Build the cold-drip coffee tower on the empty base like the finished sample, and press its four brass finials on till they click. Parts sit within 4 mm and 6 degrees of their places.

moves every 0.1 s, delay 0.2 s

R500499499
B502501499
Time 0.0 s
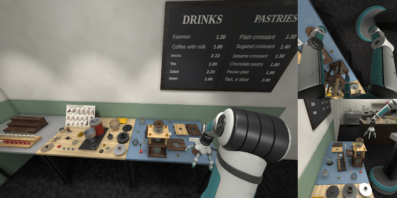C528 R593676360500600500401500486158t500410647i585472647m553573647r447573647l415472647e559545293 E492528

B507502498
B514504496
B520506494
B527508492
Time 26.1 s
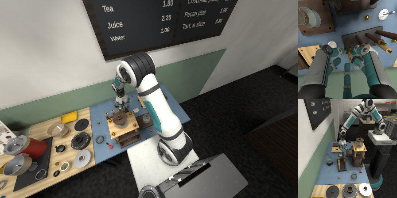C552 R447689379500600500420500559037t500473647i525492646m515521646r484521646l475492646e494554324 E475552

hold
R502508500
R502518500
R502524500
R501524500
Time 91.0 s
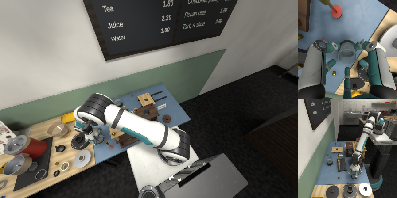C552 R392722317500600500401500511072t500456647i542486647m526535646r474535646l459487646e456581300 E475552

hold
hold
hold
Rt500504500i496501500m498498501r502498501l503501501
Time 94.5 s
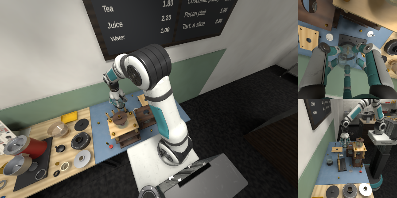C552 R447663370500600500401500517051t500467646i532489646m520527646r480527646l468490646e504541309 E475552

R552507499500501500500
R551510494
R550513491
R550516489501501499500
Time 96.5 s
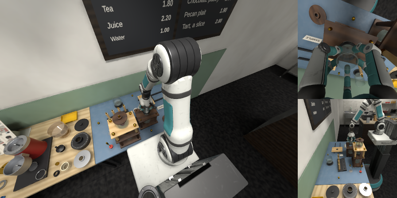C552 R497682367500600500402500521051t500467646i532489646m520527646r480527646l468490646e520537310 E475552

R501505499
R501505499
R501504500
R501504500
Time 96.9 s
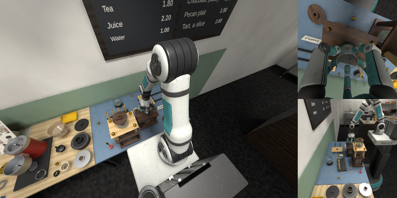C552 R497684367500600500402500521051t500467646i532489646m520527646r480527646l468490646e519538312 E475552

R501505499
R502505499
R502504499
R501504499
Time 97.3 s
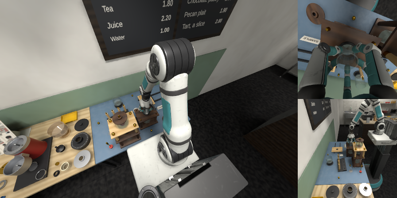C552 R497687367500600500402500521051t500467646i532489646m520527646r480527646l468490646e518539314 E475552

R501505499
hold
R501499499
Ri479506491m489482491r512483492l520506491
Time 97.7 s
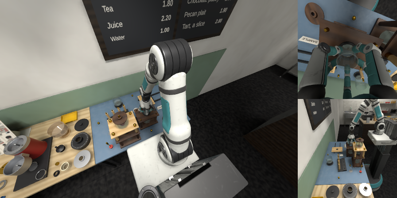C552 R497689367500600500402500521051t500467646i532490646m520527646r480527646l469490646e517540316 E475552

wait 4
Rt500513495i482505493m490485493r510486493l517505493
Rt500506498i492502497m496494497r504494497l507502497
Rt500499500i500500501m500500501r500500501l500500501
Ri501500500m500501500r499500500l499500500
Rt500499500r499500500
Ri500500499m500500499r500500499l500500499
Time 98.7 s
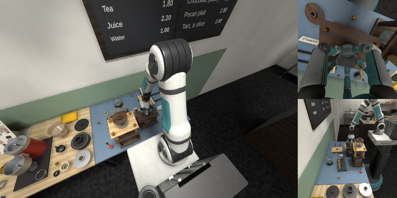C552 R497689367500600500402500521053t500465646i533489647m521528646r480528647l467490646e517540316 E475552

Rt500498500i502499500m501501500r499502500l498499500
Rt500494500i506498500m504505500r496505500l494498500
Rt500491500i509497500m506507500r495507500l491497500
Rt500493500i507498500m504506500l493498500
Rm502503500r498503500
Ri501500500
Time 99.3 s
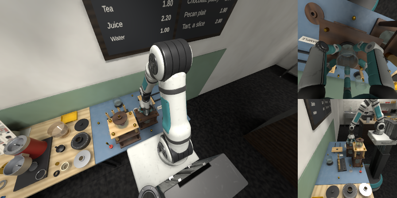C552 R497689367500600500402500521065t500459646i538487646m524532646r476532646l462488646e517540316 E475552

hold
R502495499
R502489499
R501484499
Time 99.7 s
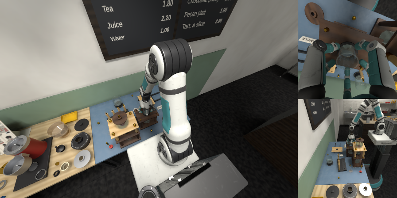C552 R497689367500600500402500521072t500456646i542486646m526535646r474535646l458487646e517540316 E475552

R501482500
R501487500
hold
hold
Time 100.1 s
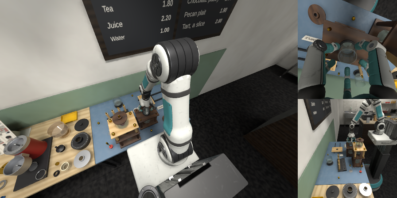C552 R497682367500600501402500521072t500456646i542486646m526535646r474535646l458487646e519538311 E475552

hold
R497492501t500502500i498501500m499498500r501498500l502500500
R492484502500501500500t500506500i495502500m497496500r504496500l505501500
R480481506500502500500t500509500i491503500m495493500r505493500l509503500
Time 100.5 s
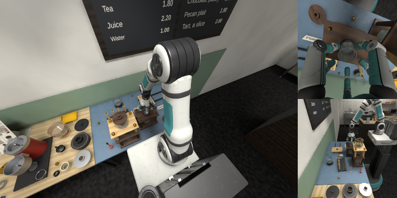C552 R497682367500600500402500521072t500456646i542486646m526535646r474535646l458487646e520537310 E475552

R469483510500502500500t500510500i490503500m493491500r507491500l511503500
R459487515500503500500t500511500i489503500m493491500r507491500l511504500
R453492517500504500500t500511500i489504500m493491500r507491500l511504500
R451495517500504501500t500511500i489504500m494491500r506491500l511504500
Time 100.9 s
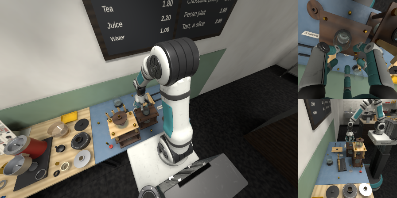C552 R486674371500600501403500524053t500466646i533489646m520528646r480528646l467489646e518537308 E475552

R451497515500504501500t500503499i494502498m496495498r503495498l506502498
R452498511500504501500t500500501i499500500m500499500r500499500l501500500
R452500507500505501500t500501500i499500500m499499500r501499500l501500500
R452503501500505501500t500503499i497501499m498497499r502497499l503501499
